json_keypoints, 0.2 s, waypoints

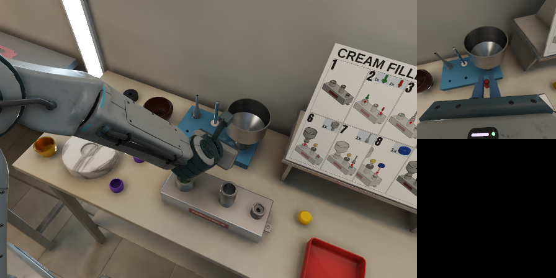R 632 -92 155, 75 -2 -67, -3 -100 -1, 11. Camera 219 -242 765, 53 26 -81, 51 -86 6
{"arm": {"points": [542.6, -90.5, 234.8, 632.6, -77.1, 155.1, 631.5, -107.8, 154.7]}}

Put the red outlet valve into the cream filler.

{"arm": {"points": [522.1, -130.3, 239.9, 612.0, -132.1, 159.9, 609.2, -152.4, 159.8]}}
